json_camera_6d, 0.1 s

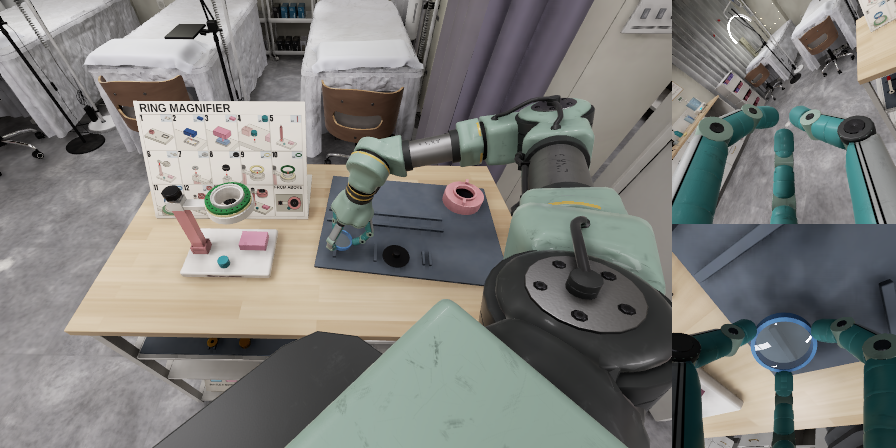R 14 33 739, -22 63 75, 39 76 -52, 53, tips 0 -35 146, 30 17 146, -30 17 146. L -514 351 91, -41 -62 67, 90 -17 40, 12, tips 0 14 147, 12 -7 146, -13 -7 146. Base. Head -40 49. Camera 1422, 0 -66 -75
{"right": {"position": [0.014, 0.033, 0.739], "rotation": [0.894, -0.178, 0.411, 0.390, 0.760, -0.520], "gripper": 0.053, "thumb": [0.000, -0.035, 0.146], "index": [0.030, 0.017, 0.146], "middle": [-0.030, 0.017, 0.146]}, "left": {"position": [-0.514, 0.351, 0.091], "rotation": [0.130, -0.766, -0.629, 0.902, -0.172, 0.396], "gripper": 0.012, "thumb": [0.000, 0.014, 0.147], "index": [0.012, -0.007, 0.146], "middle": [-0.013, -0.007, 0.146]}, "base": [0.000, 0.000, 0.000], "head": [-0.697, 0.851]}

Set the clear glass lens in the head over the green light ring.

{"right": {"position": [0.007, 0.004, 0.704], "rotation": [0.855, -0.168, 0.491, 0.406, 0.806, -0.431], "gripper": 0.038, "thumb": [0.000, -0.027, 0.144], "index": [0.020, 0.012, 0.144], "middle": [-0.020, 0.012, 0.143]}, "left": {"position": [-0.514, 0.351, 0.091], "rotation": [0.129, -0.766, -0.630, 0.902, -0.173, 0.395], "gripper": 0.012, "thumb": [0.000, 0.014, 0.147], "index": [0.012, -0.007, 0.146], "middle": [-0.012, -0.007, 0.146]}, "base": [0.000, 0.000, 0.000], "head": [-0.697, 0.851]}
